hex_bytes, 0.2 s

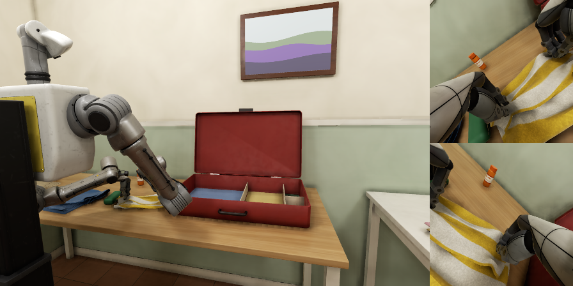R -318 467 1245, 0 100 0, -4 0 100, 0, tips 19 54 130, 20 62 136, 5 50 130, -11 53 131. L -510 466 1232, 0 100 0, -9 0 -100, 0, tips 17 -41 135, 26 -56 136, 6 -57 136, -11 -52 131. Base. Camera 509, 0 14 99, 100 2 0

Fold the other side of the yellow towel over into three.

7E18697348027F780AFFF8008008008008008008008008008008008008137967327FF801831FFF800800800800800800800800800800800800800800800
